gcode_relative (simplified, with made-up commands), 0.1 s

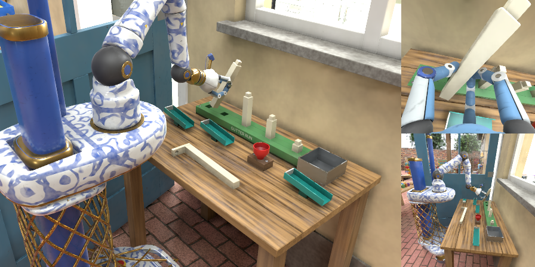R 608 104 191, 90 0 -43, -13 -96 -26, 18, tips 0 -27 146, 4 11 141, -7 11 141. Base. Camera -445 -968 800, 57 66 -48, 76 -65 1

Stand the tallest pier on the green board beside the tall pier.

G91 G1 X9.9 Y9.1 Z-6.1 A-4.2 B-4.3 C2.0 S15.3
